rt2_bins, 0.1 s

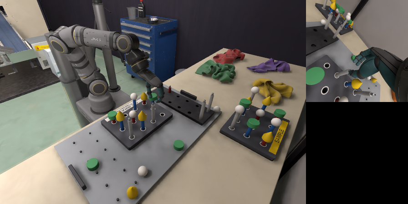R 452 48 157, 0 0 -100, 100 9 0, 24, tips 13 21 105, 20 58 105, 5 58 105. Base. Camera 799 -297 514, -57 55 -61, 70 71 -1

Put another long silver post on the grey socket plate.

0 136 143 129 128 129 129 169 128 128 128 128 128 128 128 128 128 128 128 128
